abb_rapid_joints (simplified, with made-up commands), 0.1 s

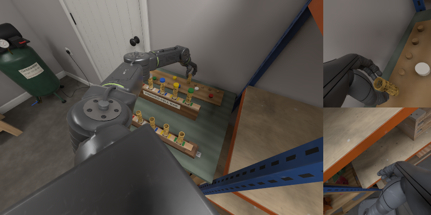R joints 111 126 -132 125 -76 56 -141, 264 -329 105, -14 87 -48, 76 -21 -62, 81, tips 13 -10 103, 18 89 104, 3 90 105, -11 90 102, -24 88 86. L joints 67 53 -74 49 89 -42 -12, 640 478 79, 0 0 -100, -100 5 0, 32, tips 12 -17 105, 20 -62 105, 5 -62 105, -9 -34 56, -18 -32 50. Torso joints 792. Base. Head 53 53. Camera 97 60 595, 36 49 -80, 80 -60 0
T_ROB_R: MoveAbsJ [110.6,126.4,-131.7,125.3,-75.7,56.4,-140.7], v10, fine, tool0;
T_ROB_R: g_MoveTo 80.6;
T_ROB_R: Set_thumb [12.5,-10.4,103.3];
T_ROB_R: Set_index [17.7,89.0,104.3];
T_ROB_R: Set_middle [3.3,89.6,105.3];
T_ROB_R: Set_ring [-10.5,89.9,102.2];
T_ROB_R: Set_little [-23.7,87.9,85.8];
T_ROB_L: MoveAbsJ [66.6,53.3,-74.0,49.0,89.2,-42.2,-12.4], v10, fine, tool0;
T_ROB_L: g_MoveTo 32.4;
T_ROB_L: Set_thumb [12.3,-16.8,104.8];
T_ROB_L: Set_index [20.4,-61.6,105.1];
T_ROB_L: Set_middle [5.0,-61.9,105.1];
T_ROB_L: Set_ring [-8.5,-33.7,55.8];
T_ROB_L: Set_little [-17.7,-32.5,49.8];
Set_torso [792.3];
Set_base [0.0,0.0,0.0];
Set_head [53.4,52.7];

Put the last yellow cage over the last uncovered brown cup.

T_ROB_L: MoveAbsJ [65.9,52.8,-74.0,48.3,89.1,-41.5,-12.3], v50, fine, tool0;
T_ROB_L: g_MoveTo 32.6;
T_ROB_L: Set_thumb [13.1,-16.1,103.9];
T_ROB_L: Set_ring [-8.6,-33.7,55.3];
T_ROB_L: Set_little [-17.4,-32.5,49.5];
Set_base [0.0,0.1,0.0];
